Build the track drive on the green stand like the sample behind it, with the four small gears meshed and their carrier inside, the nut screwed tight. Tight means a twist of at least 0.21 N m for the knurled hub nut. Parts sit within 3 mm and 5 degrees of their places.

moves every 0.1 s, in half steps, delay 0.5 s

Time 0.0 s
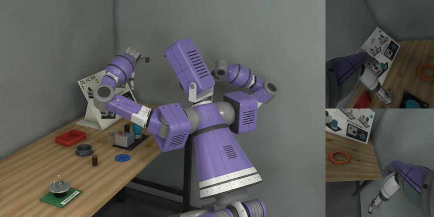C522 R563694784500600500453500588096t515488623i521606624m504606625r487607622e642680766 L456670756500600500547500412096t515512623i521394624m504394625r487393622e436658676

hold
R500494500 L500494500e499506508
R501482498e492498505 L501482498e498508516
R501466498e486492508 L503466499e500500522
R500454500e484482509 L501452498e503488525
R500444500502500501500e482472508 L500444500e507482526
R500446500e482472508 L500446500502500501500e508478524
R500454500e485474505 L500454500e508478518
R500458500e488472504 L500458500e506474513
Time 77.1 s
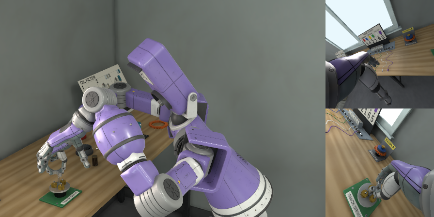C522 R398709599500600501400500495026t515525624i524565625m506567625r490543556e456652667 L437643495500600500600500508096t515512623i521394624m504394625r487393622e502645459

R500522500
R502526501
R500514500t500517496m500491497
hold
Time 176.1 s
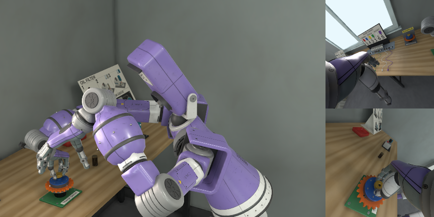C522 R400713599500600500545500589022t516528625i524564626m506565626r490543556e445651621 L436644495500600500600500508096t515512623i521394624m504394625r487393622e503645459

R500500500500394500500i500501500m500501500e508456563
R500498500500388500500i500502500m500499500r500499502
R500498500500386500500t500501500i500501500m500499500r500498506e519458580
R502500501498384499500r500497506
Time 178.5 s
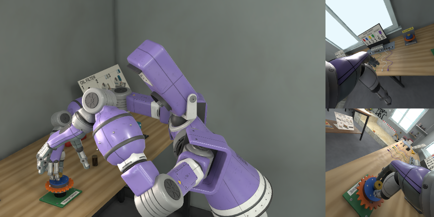C522 R400713599500600500491500400029t515525625i524569626m506569625r490540566e456659668 L436644495500600500600500508096t515512623i521394624m504394625r487393622e503646459

Rt500502499i500493499m500496500
Rt500501500m500495500
Rt500500501i500493500m500495500
Ri499500500m500495500
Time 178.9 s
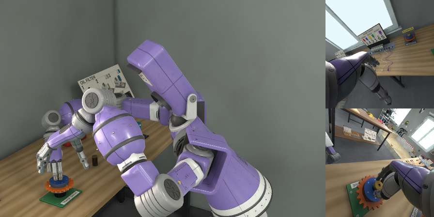C522 R400713598500600499522499403030t515524625i524569626m506569625r490540566e452662661 L436644495500600500600500508096t515512623i521394624m504394625r487393622e503646459

Rm500495500
Rt500505499i500497499m500499499
Rt501511498i500494499m500498498r500500499
Rt501514497i500492499m500496498r500500497
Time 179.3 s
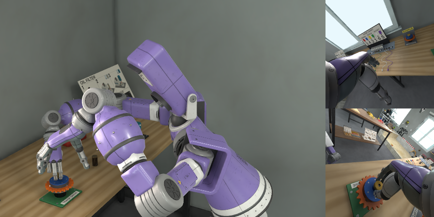C522 R400713598500600499522499403025t515524624i524564625m506565625r490540566e452662661 L436644495500600500600500508096t515512623i521394624m504394625r487393622e503646459

R500500500500510500500m500495498
R500500500502538501500m500494498r500500497
R500502500502566501500i498493498r500500497
R501500503500584500500t502512497e537472561
R499500502500588500500t503514496i498493497r500500497e533456549
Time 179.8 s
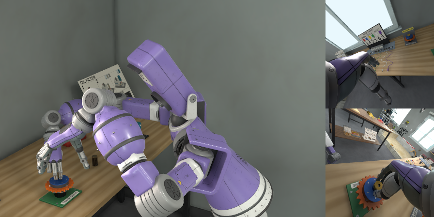C522 R400713598500600499522499403023t515525625i524563626m506563625r490540566e452661661 L436644495500600500600500508096t515512623i521394624m504394625r487393622e503646459

R499502502500588500500t504515496i498492497m500494498r500501497
R502502501500584500500t504516496i498491497m499493497
R502500501498580499500r500501498
R503502499498582499500r500501498e501484498 Le500498500
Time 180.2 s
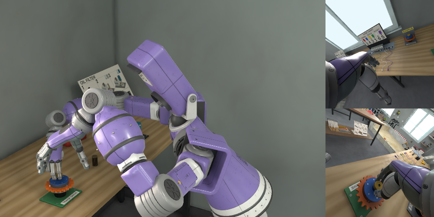C522 R400713598500600501497501400021t514526625i525562626m506562625r490540562e455660667 L436644495500600500600500508096t515512623i521394624m504394625r487393622e503646459

R503502499500586500500
R503500499502592501500
R501500498502604501500t505515496i499490497r500501499
R501500498500612500500e458492430
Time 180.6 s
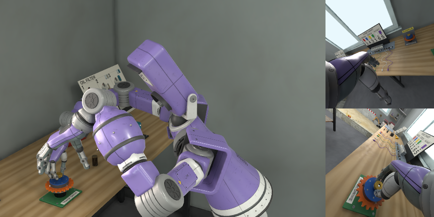C522 R400713599500600501441501419021t514526624i524562626m506562625r490541558e460652674 L437644494500600500600500508096t515512623i521394624m504394625r487393622e503646459

R501500498500616500500
R501500498503616499500
R501500496503618499500e459506394
R501500496503616499500
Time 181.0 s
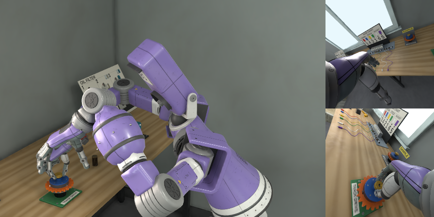C522 R400713599500600500406500467021t513527624i524563626m505563625r490542556e459650672 L436644495500600500600500508096t515512623i521394624m504394625r487393622e503645459

R501500496501616498500e475492392
R501502496501618496500e484470389
R501500496503618499500e492476392
R500498494501614498500t506515497
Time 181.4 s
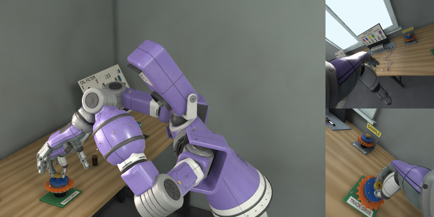C522 R400713599500600499411500545021t514527624i524562626m505563625r490543556e451650657 L437644495500600500600500508096t515512623i521394624m504394625r487393622e502646459

R500500496501596498500e500528434
R501500496499574497500e501516447
R501500496500542500500i497489496m500491497
R500500496
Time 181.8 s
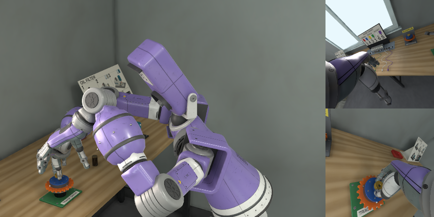C522 R400713599500600499472501596020t514527624i524562626m505563625r490543556e445648637 L437644495500600500600500508096t515512623i521394624m504394625r487393622e503645459

hold
hold
Rt503509498i499492498m500495498
R500500496499496497500t501502500i500498500m500499500
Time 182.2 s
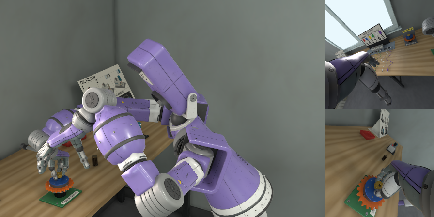C522 R400713599500600500539500592020t515527625i525562626m505563625r490543556e445650622 L437644495500600500600500508096t515512623i521394624m504394625r487393622e503645459

Rt500499500i500501500m500501500
R501502498498490499500t500499500i500501500m500501500
R501502498498468499500t500498500i500501500m500502500
R501500498498440499500t500497500i500502500m500502500
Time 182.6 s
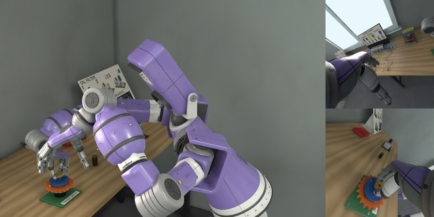C522 R400713599499600501545500589021t516527625i523563626m505563625r490543556e445650621 L437644495500600500600500508096t515512623i521394624m504394625r487393622e503645459

R501500498500412500500t500496499i499503499m500503499
R500500500500394500500t500498500i499503499m500503499e508456563
R500500500501386498500m500502500r500499502
R500498500501386498500t500501500r500499505e518456575
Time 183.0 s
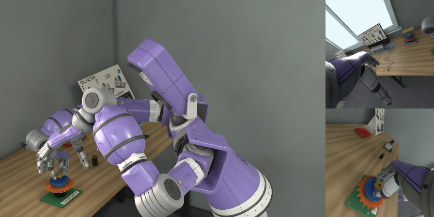C522 R400713599499600500540500592024t515526625i524565626m505565626r490543556e445650621 L436644494500600500600500508096t515512623i521394624m504394625r487393622e503645459

R502498501500384500500t500502500m501500500r500499505
R502498501498384499500i501500500r500499506
R502500501498384499500r500499505e532490600
R500500500498386499500r500499504
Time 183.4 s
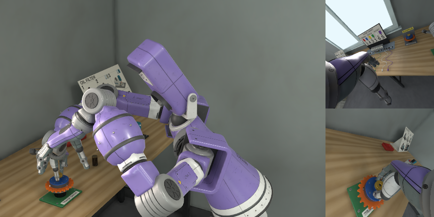C522 R400713599500600500478500598031t515522625i523569625m505569625r490543556e446643631 L436644494500600500600500508096t515512623i521394624m504394625r487393622e503645459

R500500500498386499500e539504590
R500500500498390499500r500500501
R499500502497404501500r500500501e529508554
R499502502498418499500
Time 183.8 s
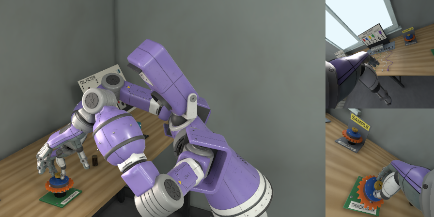C522 R400713599500600500413500549030t515524625i524569625m506569625r490541562e450637648 L437644495500600500600500508096t515512623i521394624m504394625r487393622e503645459

R497500501498428499500
R496498500498432499500e505532521
R496500500497430501500e500564523
R497500501500430500500e495582518 Le500500500
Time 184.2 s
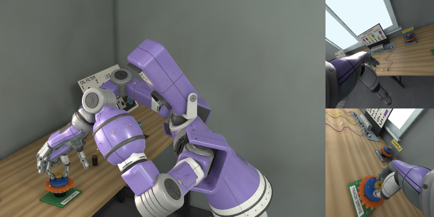C522 R400713598501600501404501472030t515524625i524569625m506569625r490540565e457637665 L437644495500600500600500508096t515512623i521394624m504394625r487393622e503645459

R499502502500424500500e490588503
R500500500500412500500e477588476
R500502500498404499500
R500502500498410499500
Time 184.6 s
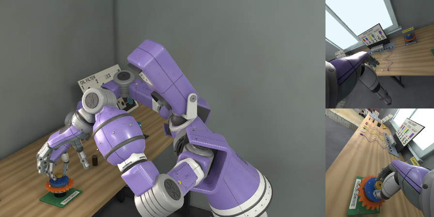C522 R400713598500600500431501428030t515524625i524569625m506569625r490540566e460640671 L437644494500600500600500508096t515512623i521394624m504394625r487393622e503645459

R500500500499428502500
R501500498502458501500
R501500498502486501500
hold
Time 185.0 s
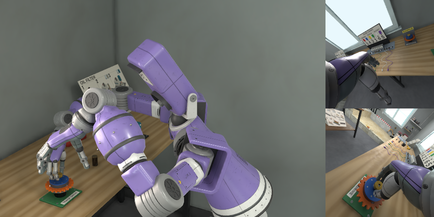C522 R400713599500600500481500402030t515524625i524569625m506569625r490540566e458657672 L437644495500600500600500508096t515512623i521394624m504394625r487393622e503645459

hold
Rt500505500i500496500m500496500
Rt500507500i500495500m500495500
Rt500501500i500495500m500495500
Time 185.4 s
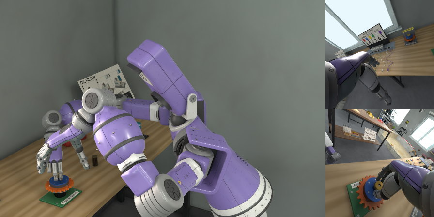C522 R400713599500600499523499403030t515524625i524569625m506569625r490540566e452663662 L436644495500600500600500508096t515512623i521394624m504394625r487393622e503645459

R500500500i500494500m500495500
Rt500504499i500499500m500499500
Rt500511498i499498499m500498499r500500499
Rt501517496i499496498m500496498r500500497
Rt501519495i499493498m500494497
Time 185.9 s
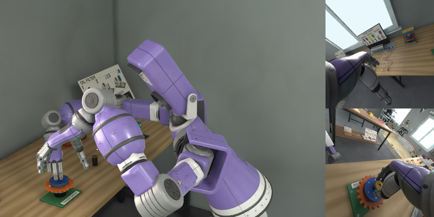C522 R400713599500600500522500403025t515526625i524566626m506566625r490540566e452663661 L436644495500600500600500508096t515512623i521394624m504394625r487393622e503645459

R501500498500508500500t501517495r500500497
R501500498500536500500m499493497r500500497
R500500500500564500500e526486550
R498500499500582500500r500500497
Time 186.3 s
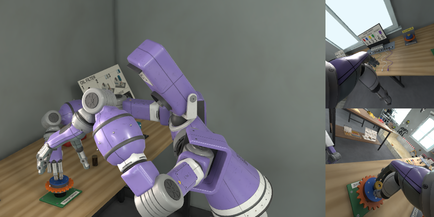C522 R400713599500600500522500403023t515526625i524564626m506564626r490540566e452663661 L436644495500600500600500508096t515512623i521394624m504394625r487393622e503646459

R498500499500590500500e532462551
R500500500500588500500t502516496r500501497
R500500500498584499500
R500500500498580499500e511456511
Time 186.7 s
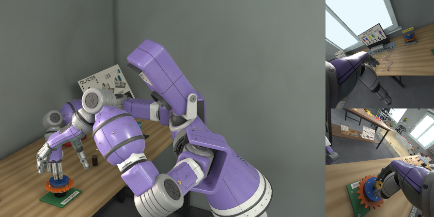C522 R400713599500600500513500401022t515527625i524563625m506564625r490540562e453663664 L436644495500600500600500508096t515512623i521394624m504394625r487393622e503646459

R500500500500582500500r500501498
R500500500500584500500
R500500500500590500500e482488474
R500500500500600500500
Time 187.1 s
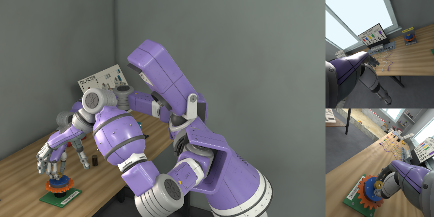C522 R400713599500600501454501411021t515528625i524564625m506564625r490541559e459656674 L437644495500600500600500508096t515512623i521394624m504394625r487393622e503646459

R498500499502612501500e460490431
R498500499502616501500
R500500500502616501500e456500406
R500500500501618498500
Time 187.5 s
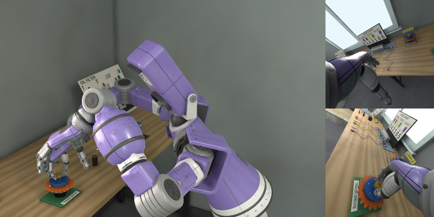C522 R400713599501600500413501451021t514528625i524564625m506565625r490542556e460649674 L436644494500600500600500508096t515512623i521394624m504394625r487393622e502646459

R500500500501618498500t504515496i498493498r500501500e465512395
R500500500501618498500e475504398
R502500501503620497500e484480391
R503500499501620496500e490486396
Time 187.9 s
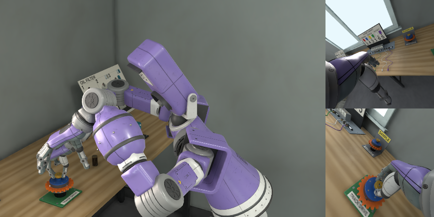C522 R400713599500600499403500523021t514528625i524564626m506565625r490542556e453648662 L437644495500600500600500508096t515512623i521394624m504394625r487393622e503645459

R501498498501612498500
R501500498500598500500e498522433
R503500499501578498500
R501498498500544500500e501504468
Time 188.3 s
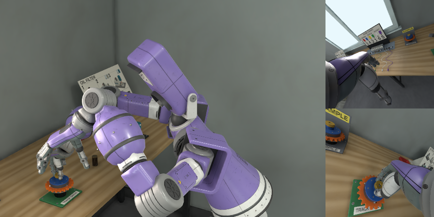C522 R400713599499600499451501587021t515528625i524564625m506565625r490543556e446649642 L436644495500600500600500508096t515512623i521394624m504394625r487393622e503645459

R501500498500516500500
hold
hold
R500500500500498500500t501511497i499494498m500495498
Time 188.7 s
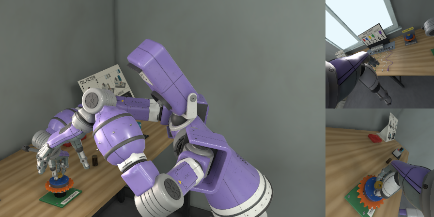C522 R400713599500600500527500596021t515528625i524564626m505565625r490543556e445650625 L436644495500600500600500508096t515512623i521394624m504394625r487393622e503645459

R500500500500496500500t500503499i500498499m500498499
R500500500500496500500t500499500i500501500m500501500
R500500500500490500500t500499500i500501500m500501500
R500500500500468500500t500498500i500502500m500502500
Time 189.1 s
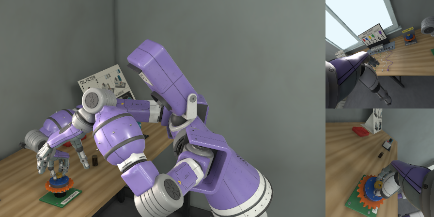C522 R400713599500600500546500589021t516528625i524564626m506565625r490543556e445650620 L436644495500600500600500508096t515512623i521394624m504394625r487393622e503646459

R500500500500440500500t500498500i500502500m500502500
R500500500500412500500t500497500i500503500m500503500
R500500500500394500500t500498500m500501500r500499502e509452561
R500500500500388500500t500499500r500499505
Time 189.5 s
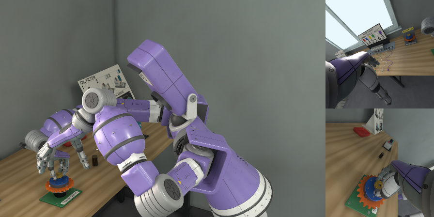C522 R400713599500600500544500590024t516527625i524565625m506566625r490543556e445650621 L436644495500600500600500508096t515512623i521394624m504394625r487393622e503646459

R500498500500384500500t500501500r500497506
R502500501498386499500i500499500m501500500r500498506e522472590
R502500501498388499500r500499505
R500500500500386500500e531488593
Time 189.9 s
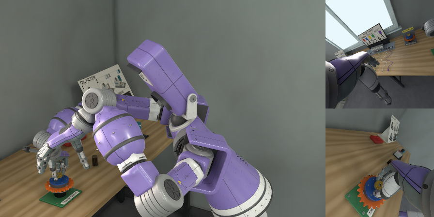C522 R400713599500600500506500600029t516525625i524568626m506568625r490543556e445646627 L436644494500600500600500508096t515512623i521394624m504394625r487393622e503646459

R500500500500386500500t499500500r500500502
R500500500498386499500e539506590
R501500503498388499500
R499500502498404499500e530508556
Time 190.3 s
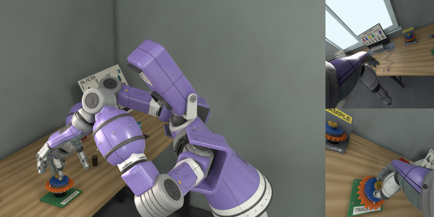C522 R400713599500600500432500573030t516524625i524569626m506568625r490540562e449638643 L436644495500600500600500508096t515512623i521394624m504394625r487393622e503645459

R497498501498420499500
R497500501498428499500
R497500501498430499500e505534521
R496500500498432499500e500558522
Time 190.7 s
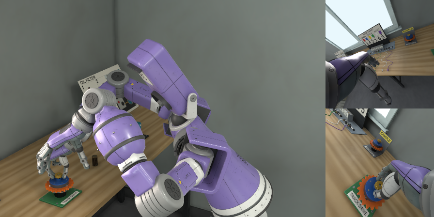C522 R400713598500600501400500500029t515525625i524569626m506568625r490540566e456637662 L436644495500600500600500508096t515512623i521394624m504394625r487393622e503645459

R497500501500434500500e494576515 Le503500499
R497502501500426500500e489582500
R500502500500412500500e480590480
R500500500497406501500
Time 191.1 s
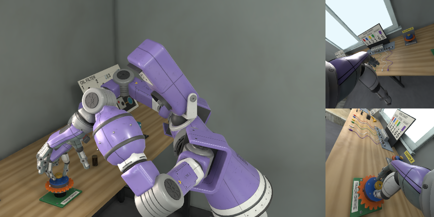C522 R400713599500600501419501442029t515525625i524569626m507569625r490540566e460639670 L436644494500600500600500508096t515512623i521394624m504394625r487393622e503645459

R500504500498412499500
R498498499500424500500
R501498498500454500500
hold
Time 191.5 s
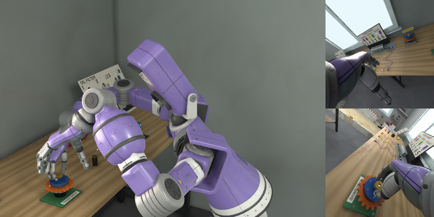C522 R400713599500600501456501410029t515524625i524569626m507569625r490540566e459653673 L437644495500600500600500508096t515512623i521394624m504394625r487393622e503645459

hold
R500500500502500501500
Rt500505500i500496500m500497500
Rt500506500i500494500m500495500
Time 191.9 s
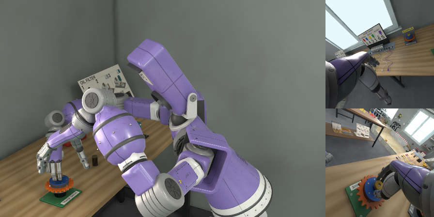C522 R400713599501600499515499401029t515524625i524569626m507569625r490540566e453663663 L436644495500600500600500508096t515512623i521394624m504394625r487393622e503645459

Rt500501500i500494500m500495500
Ri500494500m500495500
Rt500505499i499498500m500499500
Rt501512498i499497499m500498499r500500499
